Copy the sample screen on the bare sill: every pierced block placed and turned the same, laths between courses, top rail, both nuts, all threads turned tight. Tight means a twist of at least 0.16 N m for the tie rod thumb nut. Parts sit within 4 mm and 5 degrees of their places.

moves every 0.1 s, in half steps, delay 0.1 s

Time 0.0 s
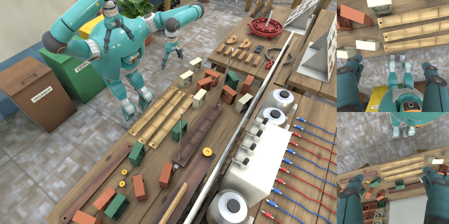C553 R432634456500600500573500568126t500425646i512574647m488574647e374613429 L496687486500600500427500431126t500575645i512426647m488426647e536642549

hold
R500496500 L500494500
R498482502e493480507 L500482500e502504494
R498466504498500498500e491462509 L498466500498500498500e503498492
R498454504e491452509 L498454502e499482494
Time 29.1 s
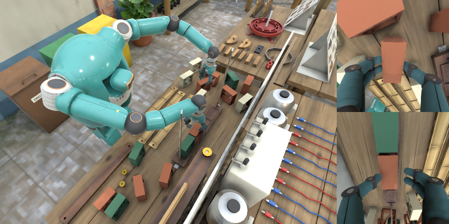C553 R526722393503599510416497554048t500467645i512532646m488532646e459654351 L554734492491600498543503410038t500528645i512472646m488473646e498649528

R409450482500482500500 L493416483502556500500
R396450467500482502500 L487406465504578498500
R392454453500482502500 L482406448504594498500
R395466435502484502500 L481418434504596498500
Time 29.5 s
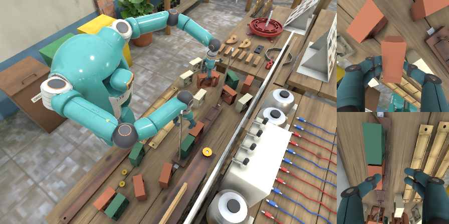C553 R508712389503599510411498545050t500466645i512533646m488533646e451649333 L552717488492600503506503400038t500528645i512473646m488473646e498641529

R401478417502486502500 L484432424502594498500e516472473
R408492406500490504500 L487450411502592498500e524480458
R414498400500492502500 L492462399502592498500
R422502403500490502500 L496482385502592498500
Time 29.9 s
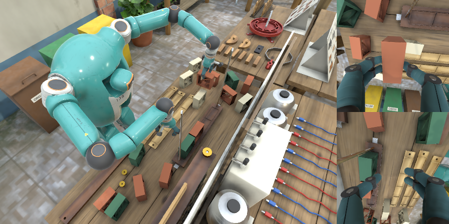C553 R489707375502599510407499536050t500466645i512533646m488533646e434645313 L549703475498600508446506416038t500528645i512473646m488473646e501635524

R429504412500490502500 L498500379500588498500
R446504431500490502500 L498520383500582498500
R464502453500490502500 L495534393498576498500
R482500478 L492546403498572498500
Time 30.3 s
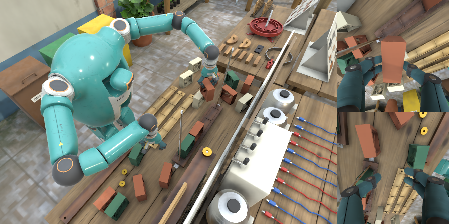C553 R472707354501600510404498529050t500466645i512533646m488533646e414641301 L548702447506599508404508474038t500528645i512473646m488473646e508638508

L490552409498568496500
R500500500 L487560411498568496500
L485564414498566498500
L486556431498554500500
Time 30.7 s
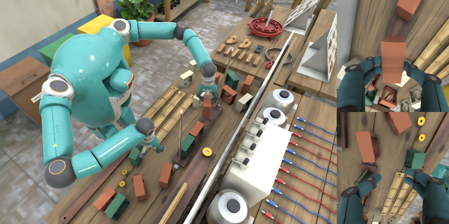C553 R470707351500600510404498526050t500466645i512533646m488533646e411641299 L547712429511599503402510519038t500528645i512473646m488473646e510645494

L488544449498540498500
R500500500 L494530471498524498500
L497520486498512500500
L498508496
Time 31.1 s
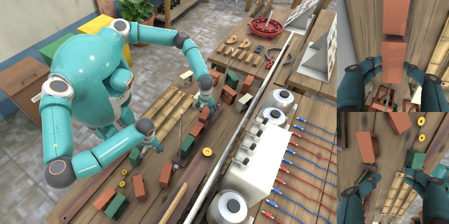C553 R470707351500600510404498526050t500466645i512533646m488533646e411641300 L544724415512599498417511554038t500528645i512473646m488473646e510651485

hold
hold
hold
L500502500500502500500
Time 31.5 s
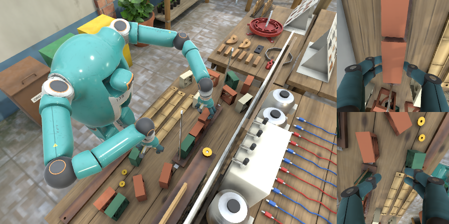C553 R470708351500600510404498527050t500466645i512533646m488533646e411641300 L544725414512599498417511555038t500528645i512473646m488473646e509652484

L502506502
L502508502
L500506502
L498504504
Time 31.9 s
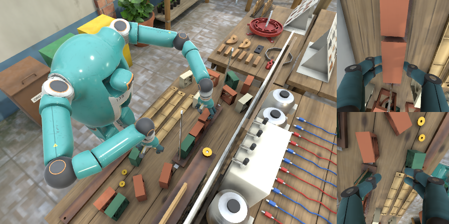C553 R470708351500600510404497527050t500466645i512533646m488533646e411641300 L545727415512599498418511556038t500528645i512473646m488473646e509652484

L498500506
L502502504502500500500
L504504498506502502500
L505506490509502507500
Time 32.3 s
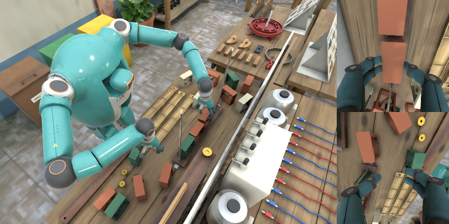C553 R470708351500600510404498526050t500466645i512533646m488533646e411641300 L544728416512599498418511556038t500528645i512473646m488473646e509653484

L505506486511500507500
L503504490
hold
hold
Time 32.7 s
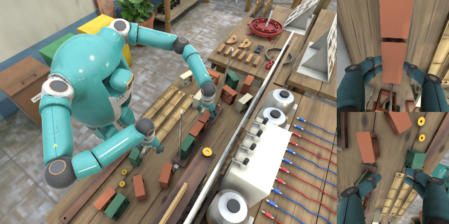C553 R470708351500600510404498527050t500466645i512533646m488533646e411641300 L545729414508600504418504557038t500528645i512473646m488473646e509653477

R488496481 Lt500483495i500514496m500513497
R470492455 Lt500494499i500505499m500505499
R450486428 Lt500501500i500499500m500499500
R437482408 L500496500t500502500i500498500m500498500
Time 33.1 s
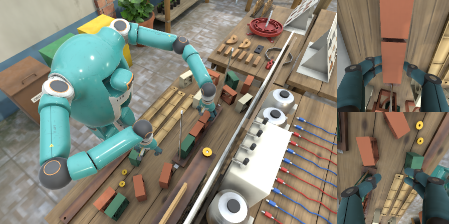C553 R467707346500600510404498527050t500466645i512533646m488533646e406639298 L545729414508600504418504557039t500528645i512472646m488472646e509653477

R430478400 L500484500t500503500i500497500m500497500
R434480404 L498472500t500504500i500496500m500496500
R448484425 L490470495t500507500i500494500m500494500
R464490449 L477478486
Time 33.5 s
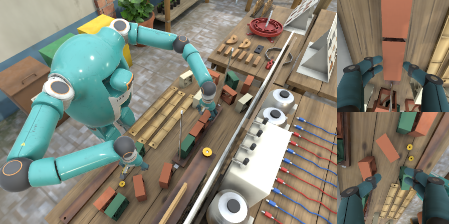C553 R453703326501600510404498527050t500466645i512533646m488533646e384630295 L545726413508600504418504557045t500531645i512469647m488469647e509652478

R482494474 L464478477
L450472470
L433466460500496500500
L416466453500494500500
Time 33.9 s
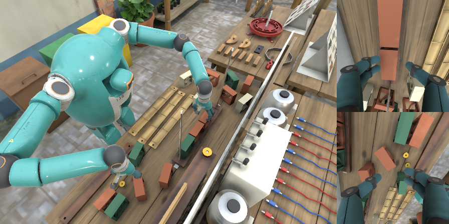C553 R448701319500600510404498526050t500466645i512533646m488533646e378627295 L538721409508600504418504557055t500537645i512464647m488465646e510649477

L402470446500492500500
L392478443502488502500
L388490442502486502500
L388500442500484502500
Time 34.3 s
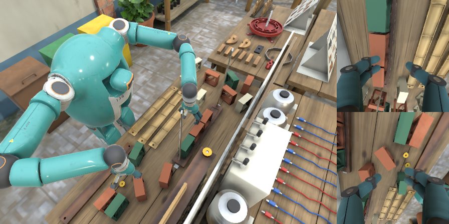C553 R448701319500600509404498527050t500466645i512533646m488533646e378627295 L517715398508600505415504552056t500537645i512464647m488465646e509647470

L388510444500486500500
L388516444500488500500
L390520445500490500500
L388522444500490502500
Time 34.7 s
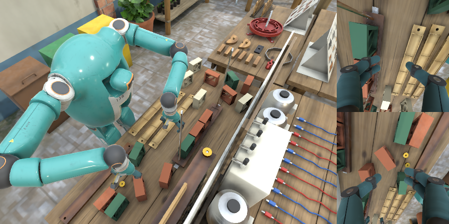C553 R449701319500600509404498527050t500466645i512533646m488533646e378627295 L493716386508599507410504543056t500537645i512464647m488465646e504650456

L388524444500492502500
L388524444500494500500
L392524445500496500500
L396522447
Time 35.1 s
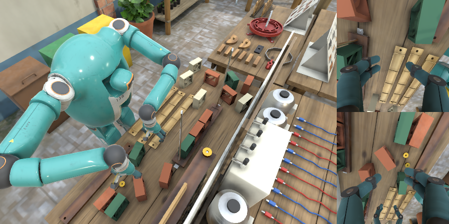C553 R449701319500600509404498527050t500466645i512533646m488533646e378627295 L472721376507600507407503538056t500537645i512464647m488465646e494654439

L409520456498498500500
L425518464498498500500
L452516476
L477512488
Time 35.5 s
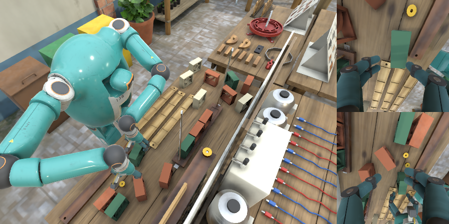C553 R448701319500600509404498527050t500466645i512533646m488533646e378627295 L449726364507599508407504535056t500537645i512464647m488465646e481658426

L492506495
hold
L500500500
hold
L500502500
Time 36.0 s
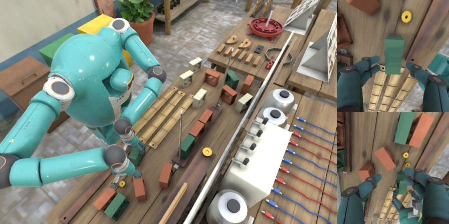C553 R449701319500600509404498527050t500466645i512533646m488533646e378627295 L446728363507600507407504535056t500537645i512464647m488465646e478658424

L500510500
L500520500
L500526500
L500528500
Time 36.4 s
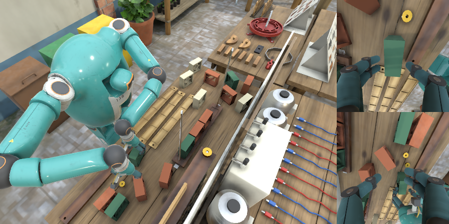C553 R448701319500600509404498527050t500466645i512533646m488533646e378627295 L446731363507600507407504535056t500537645i512464647m488465646e478659424

L500522500
L500514500
L500508500
hold
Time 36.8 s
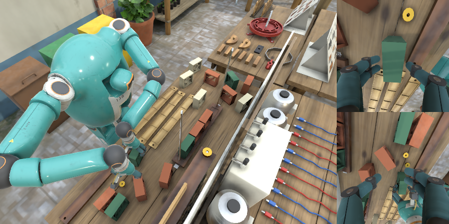C553 R448701319500600509404498527050t500466645i512533646m488533646e378627295 L446735363507600507407504535056t500537645i512464647m488465646e477662424

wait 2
Lt500492500i500508500m500508500
L500502500t500488500i500512500m500512500
hold
L500502500t500495499i500505499m500504499
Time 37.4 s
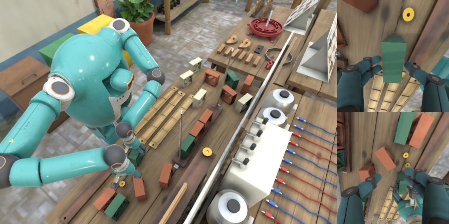C553 R448701319500600509404498527050t500466645i512533646m488533646e378627295 L446735363507600507407504535045t500532645i512469647m488470647e476662424

L500504500t500487496i500509497m500509497
Lt500479493i500515495m500515495
L500500500t500478492i500516495m500516495
L500494500t500478492i500518495m500518495
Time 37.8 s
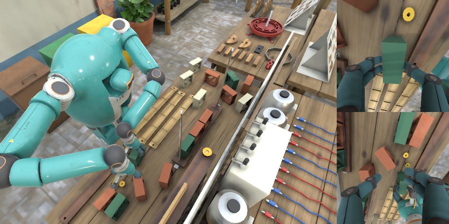C553 R448701319500600509404498527050t500466645i512533646m488533646e378627295 L446735363507600507407504535038t500528645i512473646m488473646e476662424

L500484502
L504472504
R500500500 L519470514
L536468527e540490529
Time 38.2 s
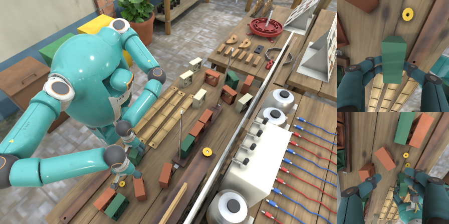C553 R448701319500600509404498527050t500466645i512533646m488533646e378627295 L447732363507600507407504535038t500528645i512473646m488473646e478661424

L554464545500502500500
L567460558500504500500
L580456571502504498500
L586454579502504498500
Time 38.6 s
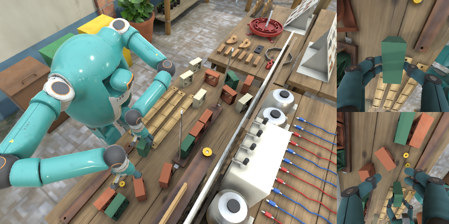C553 R449701319500600509404498527050t500466645i512533646m488533646e378627295 L460724374507600507407504537038t500528645i512473646m488473646e489657434

L589454582500506498500
L589456586500506498500
L589460588502506498500
L587462588502506498500
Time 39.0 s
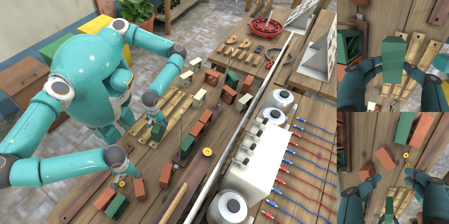C553 R449701319500600510404498527050t500466645i512533646m488533646e378627295 L476716389509599506409506540038t500528645i512473646m488473646e504650454

L587464588502506498500e529474609
L589466590502508498500e521474610
L589468590502508498500
L591470588500506498500
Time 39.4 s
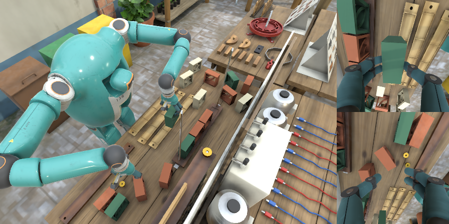C553 R449701319500600509404498527050t500466645i512533646m488533646e378627295 L495708408511599506411507545038t500528645i512473646m488473646e510643477

L593474586500506496500
L595480586500508496500
L599486583500508498500
L602494575500508498500
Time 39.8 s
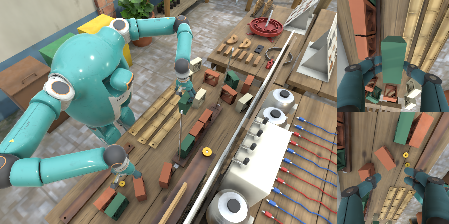C553 R449701319500600509404498527050t500466645i512533646m488533646e378627295 L516703428513599505414509550038t500528645i512473646m488473646e510637500

L601508563502508496500
L596518546500508496500
L584530527500506498500
L569534510500504498500
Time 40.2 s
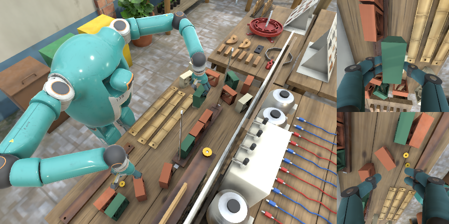C553 R449701319500600509404498527050t500466645i512533646m488533646e378627295 L537705441514599504417510555038t500528645i512473646m488473646e507637510

L557538495500504496500
L547538488
L540540483500502498500
L536542479
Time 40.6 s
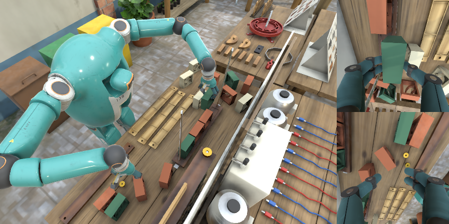C553 R449701319500600509404498527050t500466645i512533646m488533646e378627295 L551713442516599504418511557038t500528645i512473646m488473646e508642506

L532542477
L526538476498502498500
L518530481
L509522489
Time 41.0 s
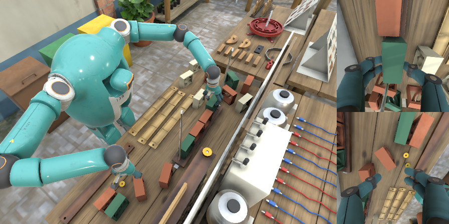C553 R449701319500600509404498527050t500466645i512533646m488533646e378627295 L558723436516599503419511558038t500528645i512473646m488473646e509648497

L502510496
L500502500
L500498500
hold
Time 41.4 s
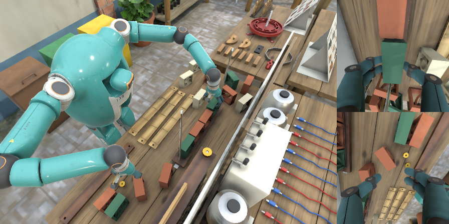C553 R449701319500600509404498527050t500466645i512533646m488533646e378627295 L559726436516599503419512558038t500528645i512473646m488473646e509650495

hold
L500502500
L502506500
L502508500
L498506500
